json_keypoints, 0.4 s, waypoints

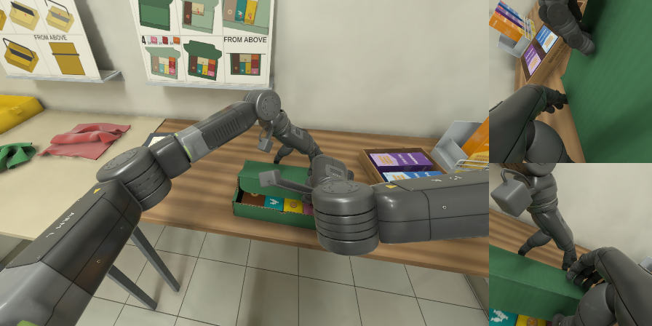R 494 -62 114, 38 10 -92, 90 -25 35, 50, tips 15 14 124, 21 79 125, 4 80 125, -12 80 121, -27 82 110. L 624 -37 54, 17 1 -99, -3 100 0, 96, tips 15 9 123, 21 -106 124, 4 -106 125, -13 -107 122, -28 -105 102. Base. Head 11 34. Camera 160 16 475, 72 16 -68, 18 -98 -3
{"right": {"points": [448.2, -74.1, 223.9, 462.6, -52.9, 101.6, 525.8, -70.4, 126.0], "thumb": [15.1, 14.4, 124.3], "index": [20.9, 79.2, 125.1], "middle": [4.2, 79.5, 125.2], "ring": [-12.0, 80.2, 121.3], "little": [-27.2, 81.6, 109.6]}, "left": {"points": [603.7, -37.5, 172.1, 622.5, 21.4, 54.0, 626.2, -94.5, 53.7], "thumb": [15.4, 8.6, 123.2], "index": [21.1, -105.9, 124.2], "middle": [4.3, -106.0, 125.2], "ring": [-12.9, -107.0, 121.7], "little": [-28.5, -104.7, 102.0]}, "base": [0.0, 0.0, 0.000], "head": [0.187, 0.586]}

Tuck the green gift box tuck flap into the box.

{"right": {"points": [444.9, -73.4, 210.3, 467.8, -54.6, 90.7, 518.0, -68.5, 111.2], "thumb": [16.1, 17.5, 124.3], "index": [20.9, 78.9, 125.1], "middle": [4.1, 80.0, 125.1], "ring": [-13.0, 80.3, 121.3], "little": [-27.2, 81.8, 109.6]}, "left": {"points": [603.4, -37.9, 171.8, 621.9, 21.1, 53.8, 626.1, -94.8, 53.5], "thumb": [18.6, 7.4, 123.1], "index": [21.2, -106.0, 124.3], "middle": [4.4, -106.3, 125.2], "ring": [-12.8, -107.0, 121.7], "little": [-28.6, -104.5, 102.4]}, "base": [0.1, 0.0, 0.000]}
